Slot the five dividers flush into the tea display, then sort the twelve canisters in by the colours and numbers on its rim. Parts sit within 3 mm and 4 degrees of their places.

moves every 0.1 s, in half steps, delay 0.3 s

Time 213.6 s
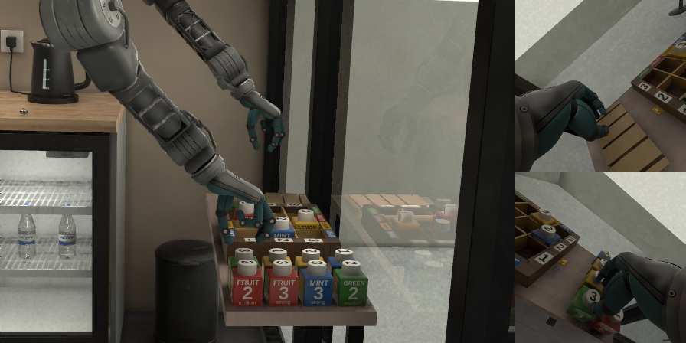C512 R497615638509600499599492509042t515518625i524576626m507576625r490540566e432511575 L509599784500600500401500511020t515471624i524436625m506436625r490460566e431502843

R500522500
R500510500t500506500i500494500m500495500
Rt501505500i500494500m500495500
Rt501505500i499499500m500499500
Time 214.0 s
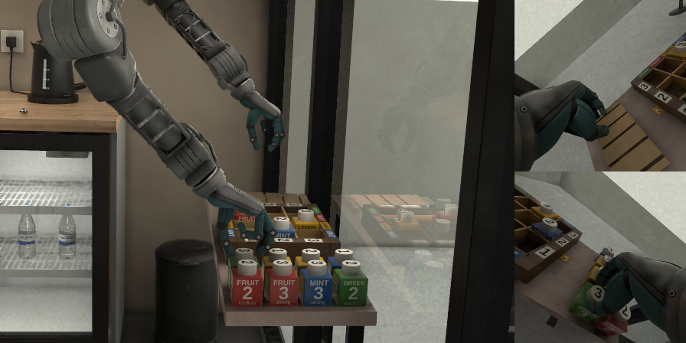C512 R497621638509600500599491510039t515520625i524574626m507575625r490540566e431515578 L509599784500600500401500511020t515471624i524436625m506436625r490460566e431502843

Rt501502500i499498500m500499500
Rt500506498i499496499m500497499
Rt500510497i499492498m500494498r500500497
Rt501514497i499491498m500492498
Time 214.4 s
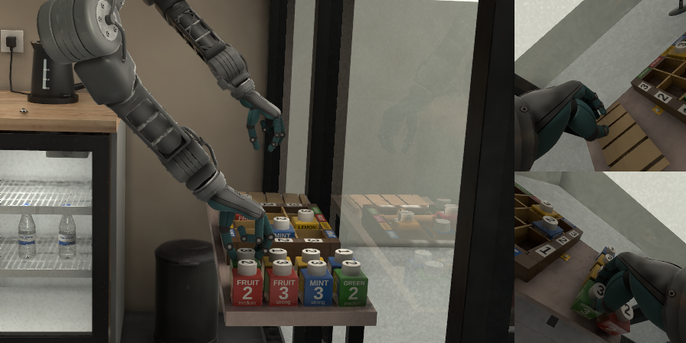C512 R497622638509600500599491510029t515525625i524569626m507570626r490540566e431516578 L509599784500600500401500511020t515471624i524436625m506436625r490460566e431502843

R499500498t501513497i499492498r500500497
R499484498m499494498r500500497
R500462500r500500497
R500430500r500500497e520450469
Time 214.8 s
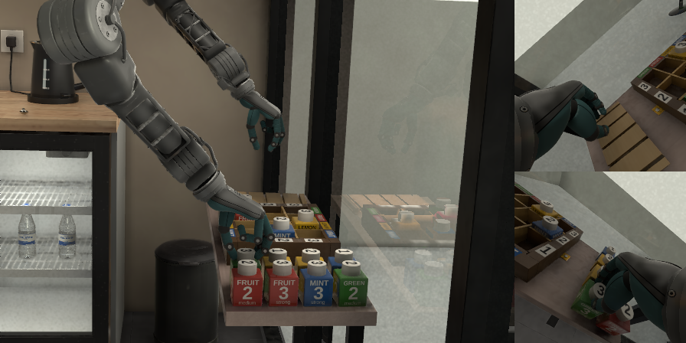C512 R497622638509600500599491510028t515526624i524568626m507569625r490540563e431516578 L509599784500600500401500511020t515471624i524436625m506436625r490460566e431502843

R501406502e529434461
R504410509r500501497e524444468
R507430524e519470485
R519454555
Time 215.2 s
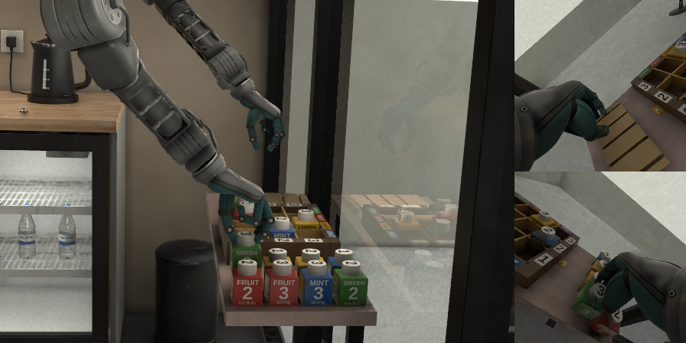C512 R497611638509600500599491510027t515526624i524568625m506569625r490540560e433510574 L509599784500600500401500511020t515471624i524436625m506436625r490460566e431501843

R528476583500502500500r500501499
R532490602
R533496606
R536498604t500513496r499501499
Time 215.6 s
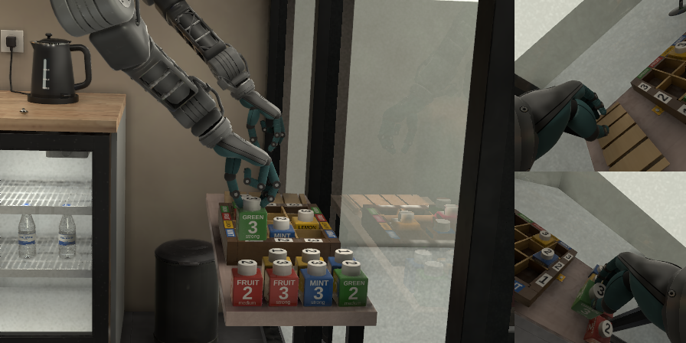C512 R500598646509600500599491510027t515526624i524568625m506569625r490541557e437504571 L509599784500600500401500511020t515471624i524436625m506436625r490460566e431501843

R535500602e521588586
R533500604500502500500e527578591
R533500604e529570594
R534500605e531560598
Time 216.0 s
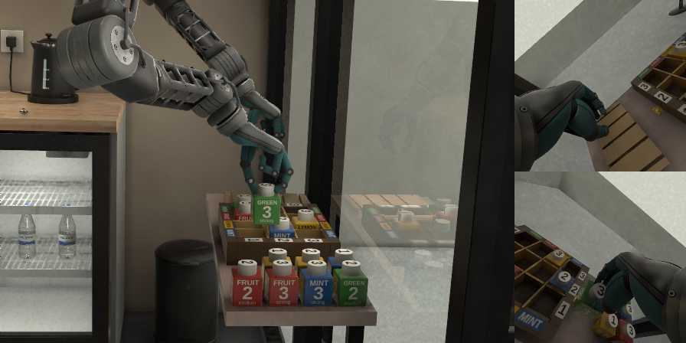C512 R508597669509600500599491509027t514526624i524568625m506569625r490542556e436526586 L509599784500600500401500511020t515471624i524436625m506436625r490460566e431501843

R535500602e534550601
R533498604500502500500e535540602
R533500604e538530603
R533500604e538522603
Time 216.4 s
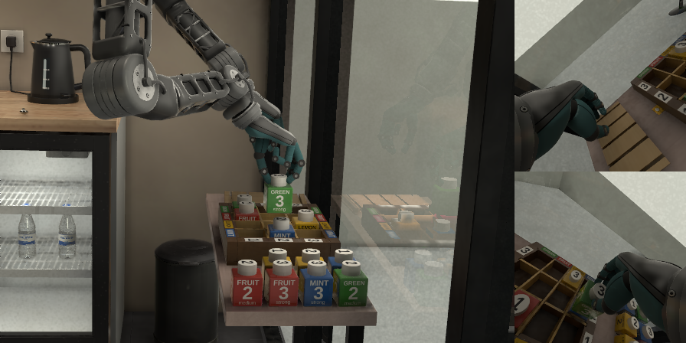C512 R515597692509600499599491508027t514526624i524567625m506569625r489543556e442542607 L509599784500600500401500511020t515471624i524436625m506436625r490460566e431502843

R533500604500500500500e536514601
R534502601e538506600
R530506596500502500500e536498594
R523520574
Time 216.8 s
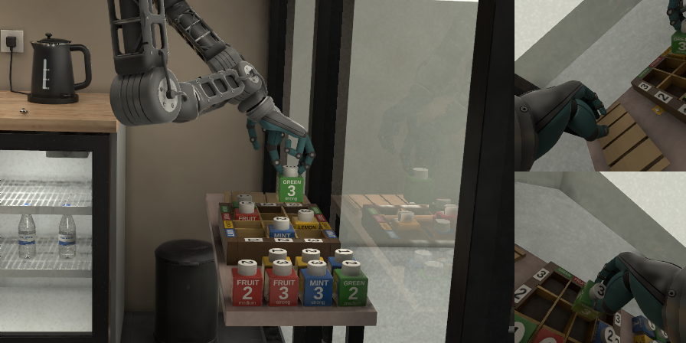C512 R522598715509600499599492507027t514526624i524567625m506569625r489543556e450549629 L509599784500600500401500511020t515471624i524436625m506436625r490460566e431501843

R516534547
R507542520
R502538506
R500522500
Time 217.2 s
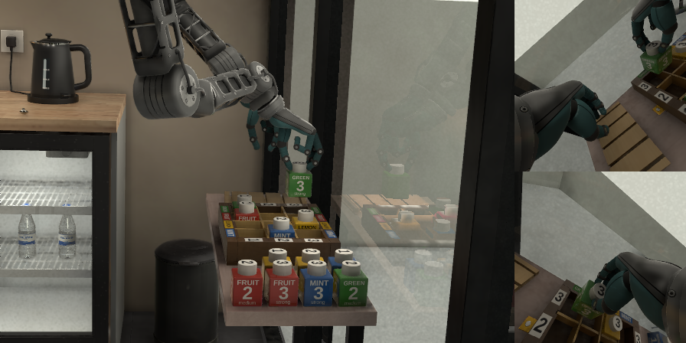C512 R528601733508600498599492506027t514526624i524567625m506569625r489543556e458549649 L509599784500600500401500511020t515471624i524436625m506436625r490460566e431501843

hold
hold
hold
hold
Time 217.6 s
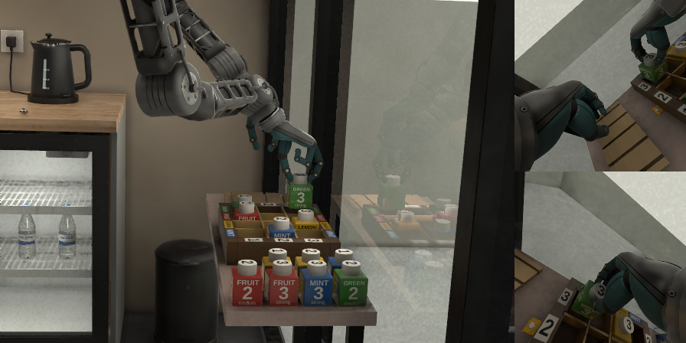C512 R529607735508600498599492506027t514526624i524567625m506569625r489543556e459548653 L509599784500600500401500511020t515471624i524436625m506436625r490460566e431501843

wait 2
R496506501502500499500
R494514502504502499500
R494518502
R498518501
R500526500
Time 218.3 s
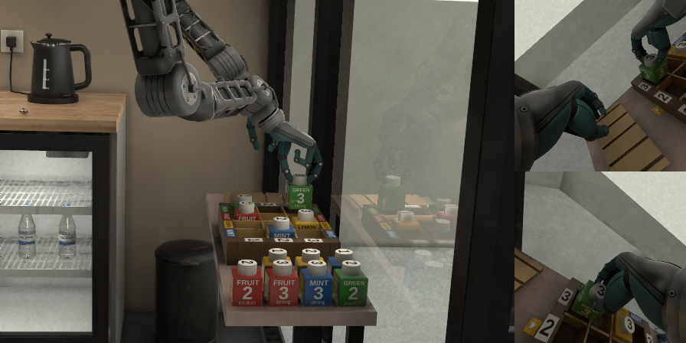C512 R528608735509600499599491506027t514526624i524567625m506569625r489543556e458548653 L509599784500600500401500511020t515471624i524436625m506436625r490460566e431501843

R500534500
R500536500
R500536500e517496503
R498528501e523494498
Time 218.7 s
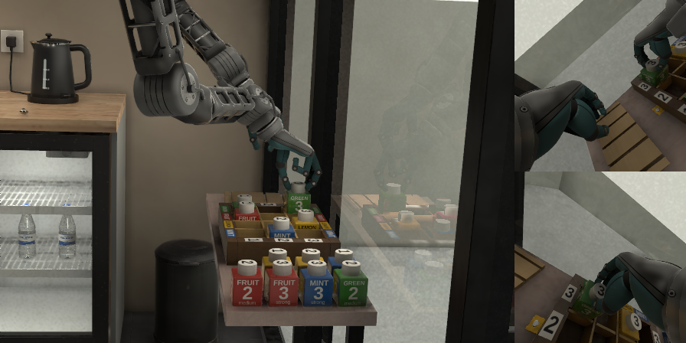C512 R528613735509600500599491505027t514526624i524567625m506569625r489543556e458549654 L509599784500600500401500511020t515471624i524436625m506436625r490460566e431501843

R502516499t501510499i499495499m500496499e518496497
Rt500503500i500498500m500498500e509498499
Rt500499500i500501500m500501500
Rt500497500i500503500m500503500
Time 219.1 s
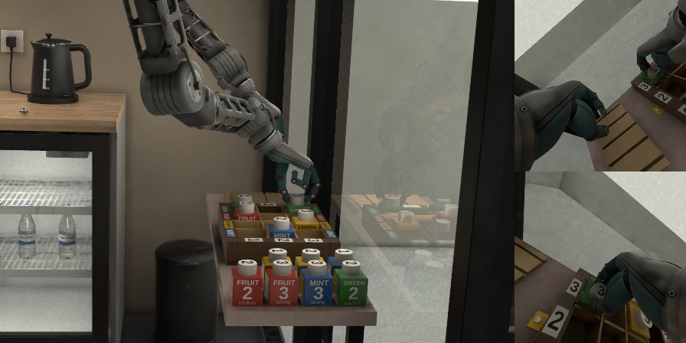C512 R528620735509600500599491505027t513526624i524567625m506569625r489543556e460548655 L509599784500600500401500511020t515471624i524436625m506436625r490460566e431501843

Rt500496500i500504500m500504500
Rt500497500
Rt501498500i500503500m500501500r500499503
R500496500r501498506
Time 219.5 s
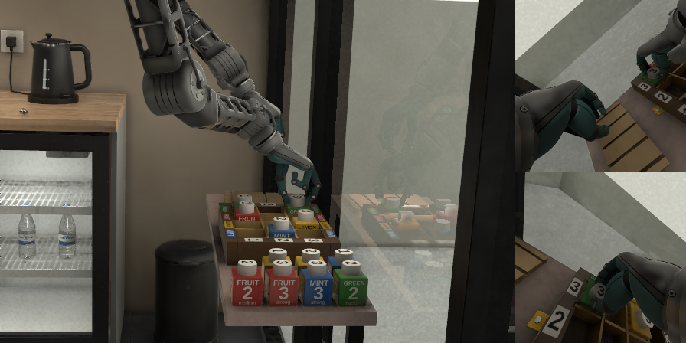C512 R528620735509600500599491505032t513524624i524570626m506571625r489543556e462547654 L509599784500600500401500511020t515471624i524436625m506436625r490460566e431501843

R500482500i500501500r501497507
R500466497t501499500r500499506
R498458487r500500504
R495460472t501497500i500502500m501502500
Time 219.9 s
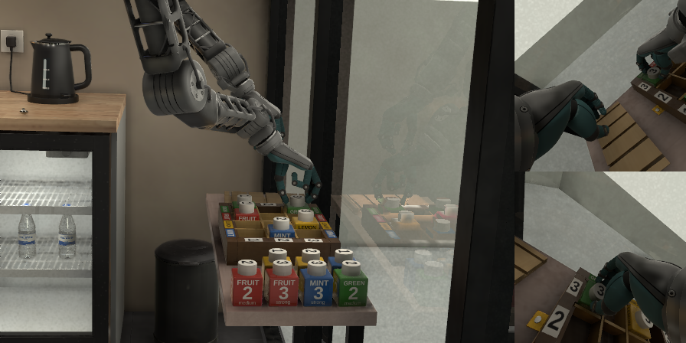C512 R528620735509600500599491505037t514521624i524573626m506573626r490541560e462547654 L509599784500600500401500511020t515471624i524436625m506436625r490460566e431501843

R490474441
R485490413r500500501e482504411
R483498395m500501500e479498400
R483500392e476490400
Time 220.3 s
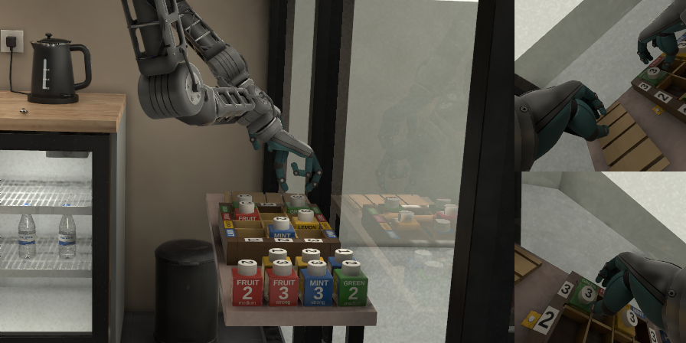C512 R527611731509600500599491505040t515519624i524574626m506574626r490540565e460548649 L509599784500600500401500511020t515471624i524436625m506436625r490460566e431501843

R484500394500498500500
R483502395
R483500392
R483500395e479462407
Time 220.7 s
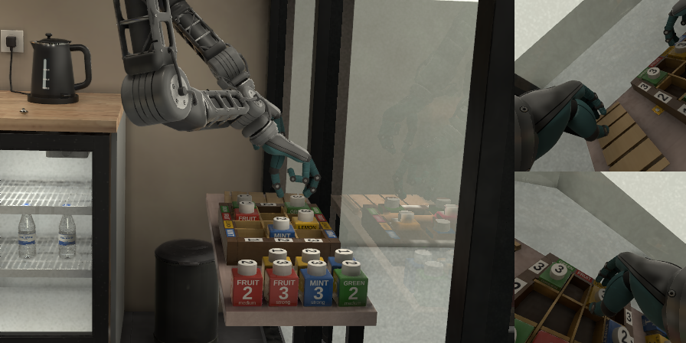C512 R524611708509600500599491505042t515518624i524575626m507576626r490540566e455548628 L509599784500600500401500511020t515471624i524436625m506436625r490460566e431501843

R484500394e483456409
R484500394e481450413
R482502393498498501500e480444419
R483502395e482438425
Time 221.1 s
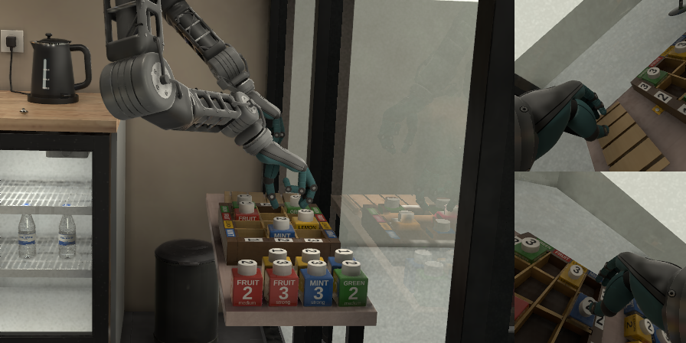C512 R520610688509600501599491506042t515518624i524575626m507576626r490540566e450541607 L509599784500600500401500511020t515471624i524436625m506436625r490460566e431501843

R484500394e484432428
R483502395e488430433
R485504401e490434444
R487510414e491446460
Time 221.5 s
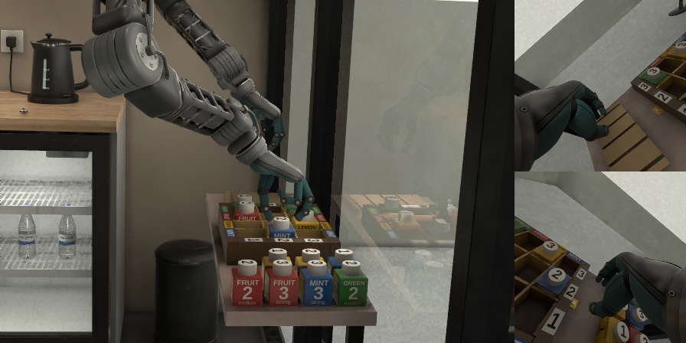C512 R516611661508600500599492507042t515518624i524575626m507576626r490540566e445529589 L509599784500600500401500511020t515471624i524436625m506436625r490460566e431501843

R492518442e493470480
R495524472
R497518492
hold
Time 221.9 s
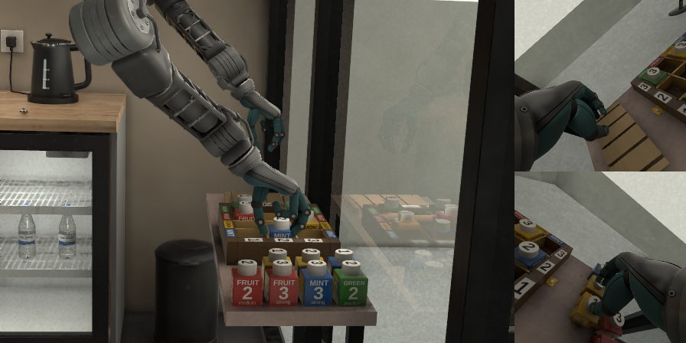C512 R513612641508600500599492507042t515518624i524575626m507576626r490540566e443515577 L509599784500600500401500511020t515471624i524436625m506436625r490460566e431501843

hold
hold
hold
R504514499499500498500
R507528500
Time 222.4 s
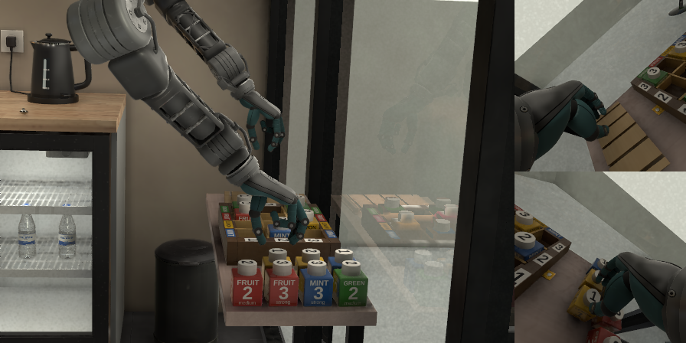C512 R512615639508600500599492507042t515518624i524575626m507576626r490540566e442514577 L509599784500600500401500511020t515471624i524436625m506436625r490460566e431501843

R506534501
R500532500t500505500i500494500m500494500
R499520498
R500508500t500505500i500494500m500494500
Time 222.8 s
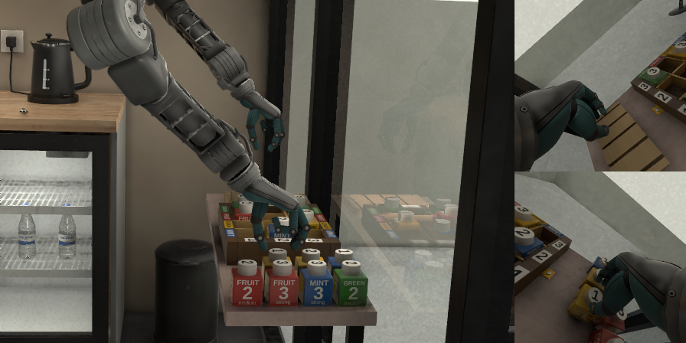C512 R513618639509600499599491507042t515518624i524575626m507576626r490540566e442517578 L509599784500600500401500511020t515471624i524436625m506436625r490460566e431501843

Rt500504500i500494500m500494500
R500502500t500504500i500494500m500494500
Rt500501499i500498499m500499499
Rt500506499i499497499m500498499r500500499
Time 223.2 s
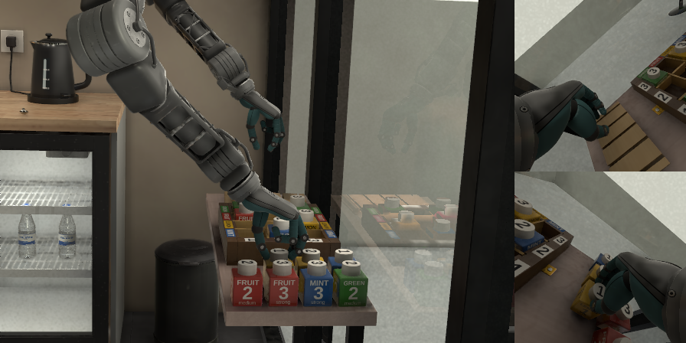C512 R514622639509600499599491507031t515523624i524569626m506569626r490540566e441520580 L509599784500600500401500511020t515471624i524436625m506436625r490460566e431501843

Rt501512498i499496499m500496498r500500497
Rt501514497i499494498m499494497
R498498501i499493498r500500497
R498484501t501513497i499492498m500492498r500500497
R500462500
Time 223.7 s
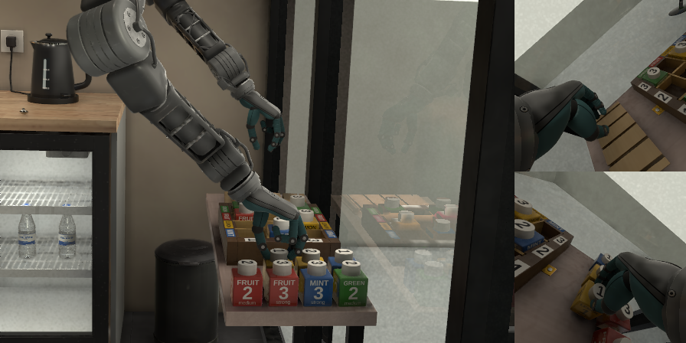C512 R513622639509600499599491507028t515524624i524567626m507568626r490540564e441520580 L509599784500600500401500511020t515471624i524436625m506436625r490460566e431501843

R502432499m500493498r500500497
R502410499
R499412508r500501497e519446467
R496428522
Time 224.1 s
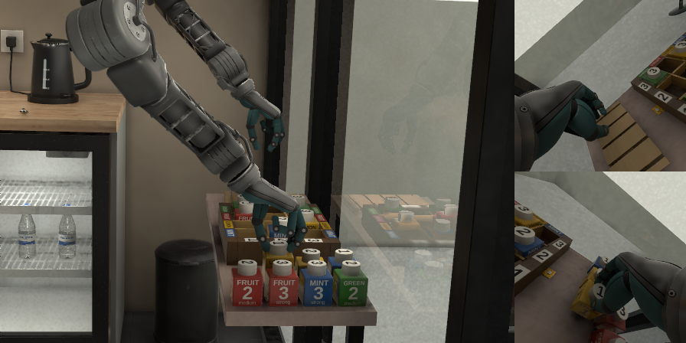C512 R513619639509600499599491507027t515524624i524566625m506567625r490540561e441517579 L509599784500600500401500511020t515471624i524436625m506436625r490460566e431501843

R491452553500498500500
R482474583r500501499
R478490601
R480496604
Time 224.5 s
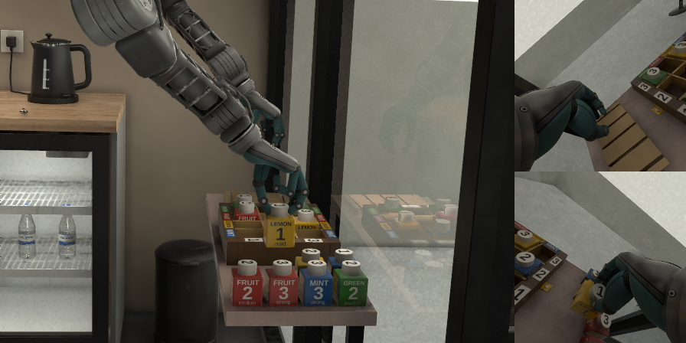C512 R513599642509600499599491507027t515524624i524566625m506567625r490541557e444507572 L509599784500600500401500511020t515471624i524436625m506436625r490460566e431502843

R478498605r500501499e495580567
R478500605e499574572
R478500605500498500500
R478502605
